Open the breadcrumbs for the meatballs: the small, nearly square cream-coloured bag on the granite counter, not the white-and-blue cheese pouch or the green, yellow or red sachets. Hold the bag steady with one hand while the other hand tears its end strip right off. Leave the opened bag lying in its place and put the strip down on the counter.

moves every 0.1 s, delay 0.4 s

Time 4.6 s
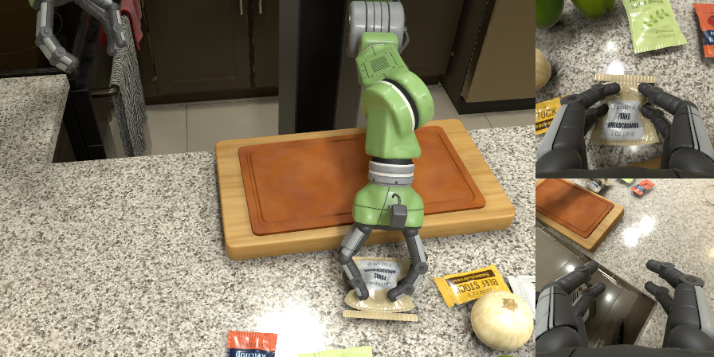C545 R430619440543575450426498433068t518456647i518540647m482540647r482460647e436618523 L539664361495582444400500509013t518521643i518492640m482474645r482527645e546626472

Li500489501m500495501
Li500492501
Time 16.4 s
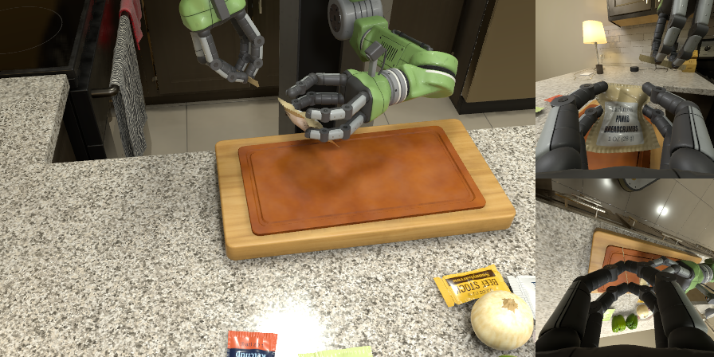C545 R487625434530595488585480549000t518496645i518506646m482510645r482500645e470597512 L514636423412499453453504588047t518531646i518468647m482468646r482532646e545647524

R483510496492491511500 L512500471511485494500
R483510495492491512500 L512501471511485494500
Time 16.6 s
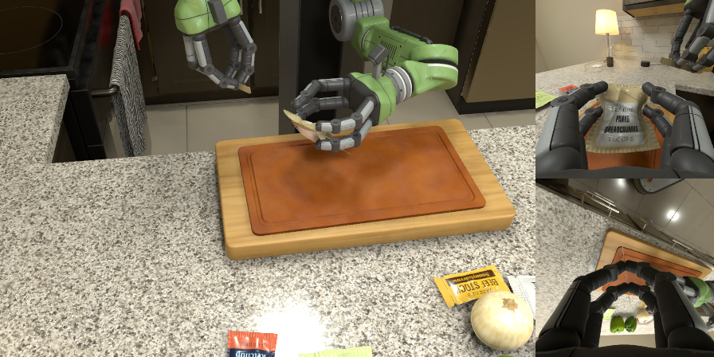C545 R483627433523596485582490556000t518496645i518506646m482510645r482500645e470598513 L517637416417506444444500583047t518531646i518468647m482468646r482532646e546647523

R483511496492490512500 L511501471510484493500
R482511496492490512500 L511500471510484493500m500501501
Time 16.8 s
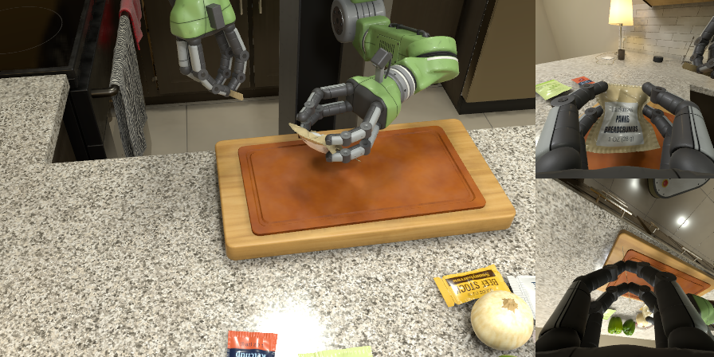C545 R480629431517597482579497561000t518496645i518506646m482510645r482500645e470600514 L519637411422512438438497578047t518531646i518468647m482468646r482532646e547647521

R482511496492490511500 L512499471510485494500r500499499e503500471
R482511496492491511500e499513511 L512500471511485494500e502499467
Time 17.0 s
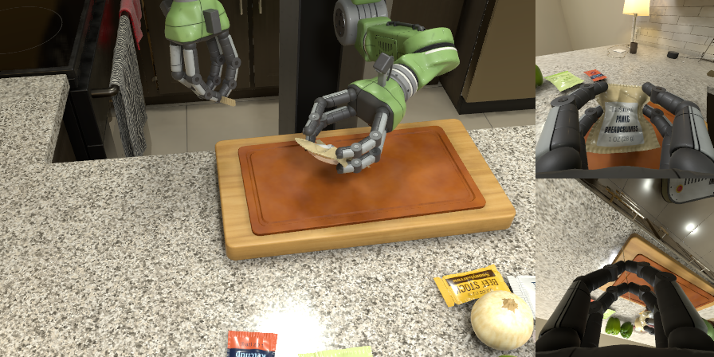C545 R476631430510597476574509567000t518496645i518506646m482510645r482500645e470603515 L522638403432523431428494569047t518531646i518468647m482468646r482532647e548647518

R482511496492491511500i500457465m500459470r500536470 L511501470511484493500e501496465
R482510495492490512500 L511500470510484493500e499493464
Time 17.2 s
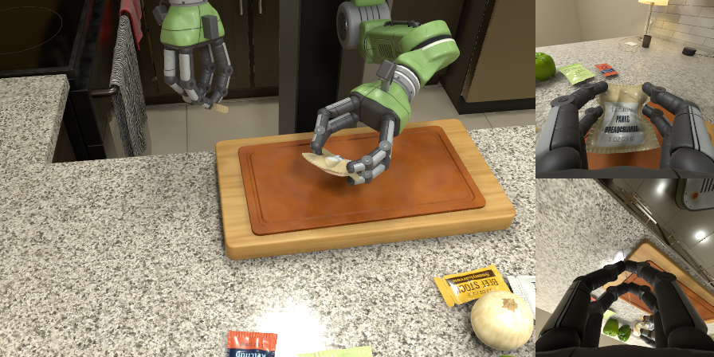C545 R472634428504596471568519571000t518496645i518506646m482510645r482500645e470605517 L525638397440531426421493561047t518531646i518468647m482469646r482532647e549647514

R482511496492490512500e499508506 L511500470510485493500e497492461
R482513496491490512500e498518513 L511501470511485494500m500501499e498494475
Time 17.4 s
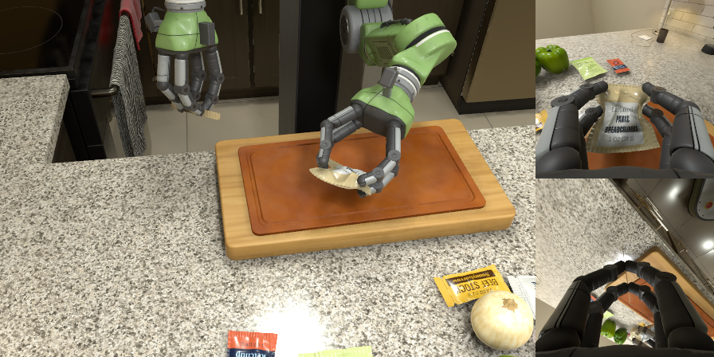C545 R468636427498594466561528575000t518496645i518506646m482510645r482500645e470608519 L528639391450538423415492552047t518531646i518468647m482468647r482531647e549647508

R482517495491490511500e499514509 L511504470511485494500e494487460
R483524494492491510500e497521513 L510511471512487494500e496491475
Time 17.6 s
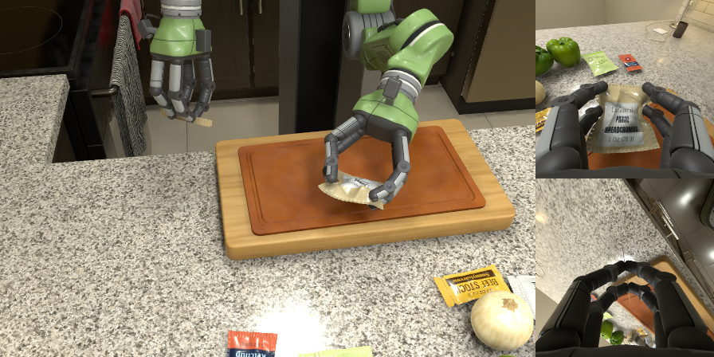C545 R464638426494592461553536577000t518496645i518506646m482510645r482500645e470611521 L531639384460547421409492541047t518531646i518468647m482468647r482531647e550647501

R485533492493493509500e498513507 L507524473513489494500e494488464
R488537492495495506500e498519507 L505534477513492495500e496492480
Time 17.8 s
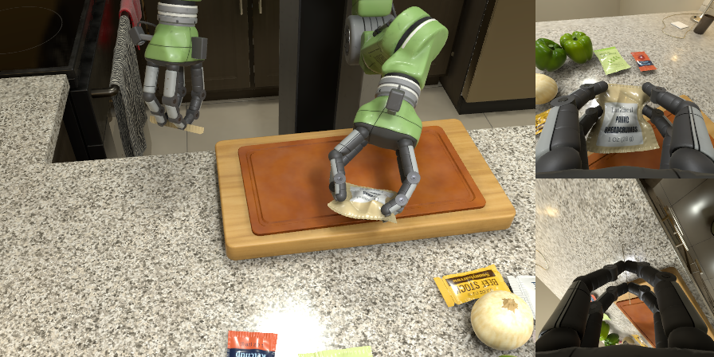C545 R461641424489589456544544578000t518496645i518506646m482510645r482499645e469613524 L533640378471554421405494531047t518531646i518468647m482468647r482532647e549645494

R493537494e498516503 L502538484510496497500e497494486
R496529495498499501500e499508500 L500535490507499498500e498495489
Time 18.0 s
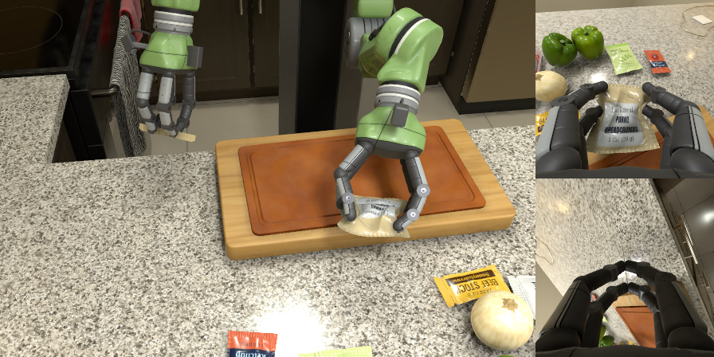C545 R458643423486586451537551578000t518496645i518506646m482510645r482499645e469617527 L535641373478559422403495523047t518531646i518468647m482469647r482532647e548642486

R499523497e500504499 L499528495506500499500e499497495
R499516499 L500519499e499498494
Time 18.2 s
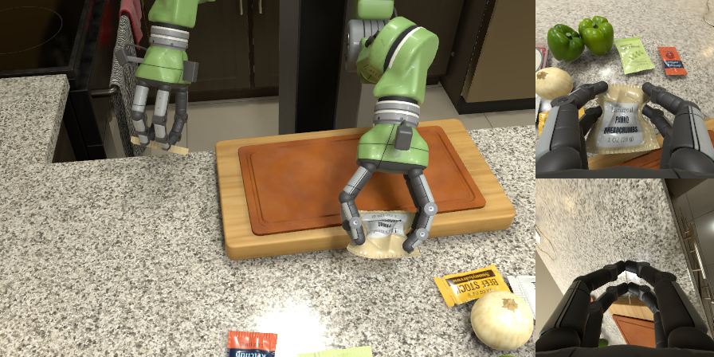C545 R454650420483582445527558577000t518496645i518506646m482510645r482499645e468620529 L538646365489568427401498512047t518531646i518468647m482469647r482532646e547639479

L500508501502500500500
hold
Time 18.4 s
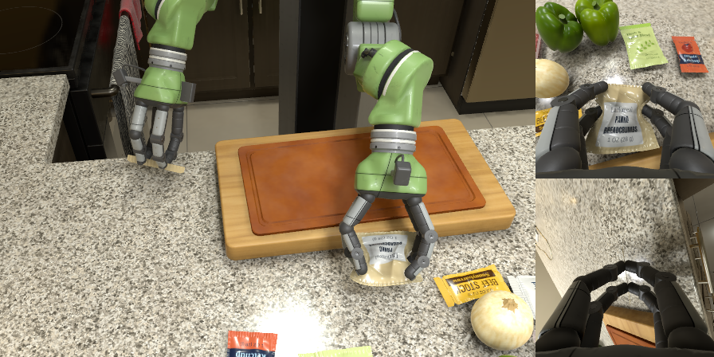C545 R452658418483580443524560577000t518496645i518506646m482510645r482499645e468624530 L539654361494573432400499509047t518531646i518468647m482469647r482532646e546638475

hold
R500500501i499457464m499459470r499536471 Lm500500499
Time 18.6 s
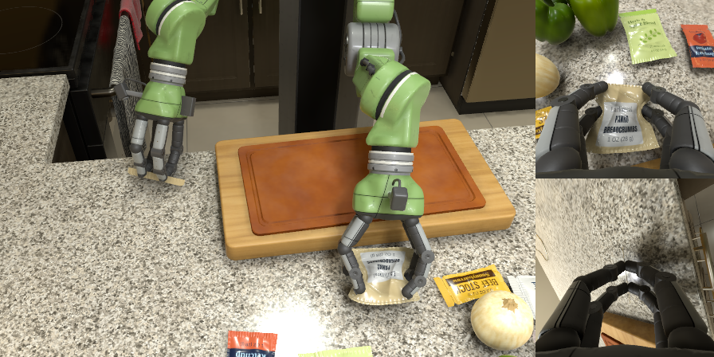C545 R451663417482580443523560577000t518496645i518506646m482510645r482499645e468625530 L539660360495576436400500508047t518531646i518468647m482469647r482532646e546637473

Rt501526484i499460469m499462474r499533475 Lt500501500i500499500m500499500r500501500
R500499501t500512494i500479489m500481491r500517491 L500499501t500507500i500493500m500492500r500507500
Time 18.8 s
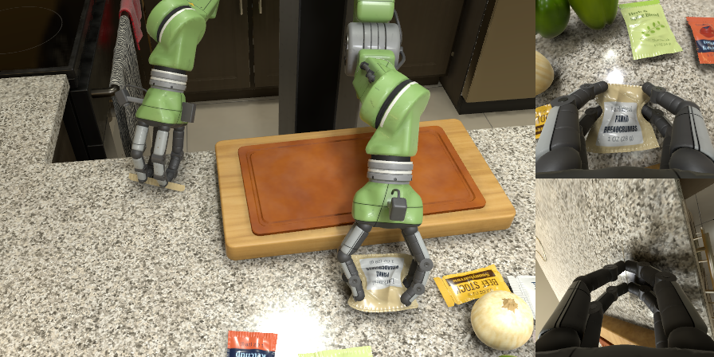C545 R451665417482580442523560576000t518496645i518506646m482510645r482499645e468626530 L539663360495577437400500508047t518531646i518468647m482469647r482532646e546637473

R500498502t500499500i500500501m500500501r500501500 Lt500513500i500488500m500485500r500514500
R500497502i500501500m500501500r500499500 Lt500517500i500483500m500479499r500518500
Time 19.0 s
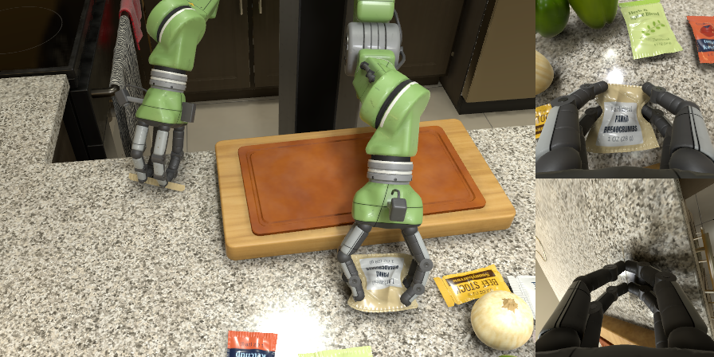C545 R451665417482580442523560576000t518496645i518506646m482510645r482499645e467626530 L539663360495578437400500508047t518531646i518468647m482469647r482532646e546637473

R500496502t500499499i500501499m500501499r500499499 Lt500518500i500481500m500481500r500519500
R500496501t500499499i500501499m500501499r500499499 Lt500518500i500481500m500483500r500518500
